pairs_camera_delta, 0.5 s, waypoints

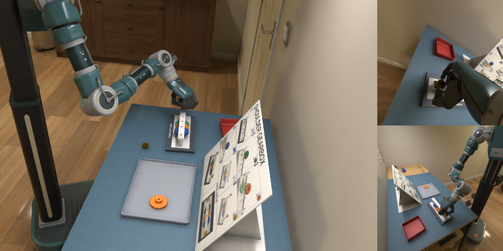R -21 -71 1405, -7 81 58, 93 26 -26, 18, tips 17 24 107, 17 70 108, 6 44 74, -10 40 66, -21 39 60. Base. Camera 801, 7 -82 -57

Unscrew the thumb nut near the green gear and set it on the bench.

position x=-3 y=+0 z=+1 rotation rx=-3.1 ry=+24.0 rz=+16.6 grip=+1 thumb thumb_x=+0 thumb_y=+0 thumb_z=+0 middle middle_x=+0 middle_y=+0 middle_z=+0 ring ring_x=+0 ring_y=+0 ring_z=+0 little little_x=+0 little_y=+0 little_z=+0
